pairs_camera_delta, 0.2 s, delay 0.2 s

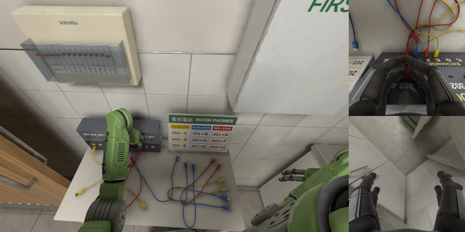R 535 306 634, 0 66 75, -72 -52 46, 126, tips 18 -74 147, 18 74 147, -18 74 147, -18 -74 147. L -199 145 773, 2 51 86, -100 -6 5, 0, tips 19 1 145, 18 -8 147, -18 -12 146, -18 12 146. Base. Camera 1659, 0 -67 -75

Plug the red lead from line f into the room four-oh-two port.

R: position x=+0 y=-1 z=+2 rotation rx=-0.1 ry=+0.0 rz=+0.0 | L: position x=-1 y=-2 z=+0 rotation rx=+0.6 ry=-0.1 rz=+0.1 grip=+1 thumb thumb_x=+0 thumb_y=-29 thumb_z=-21 index index_x=+0 index_y=+45 index_z=-35 middle middle_x=+0 middle_y=+42 middle_z=-30 ring ring_x=+0 ring_y=-42 ring_z=-30 | base forward=+0 left=+0 turn_left=+0.0
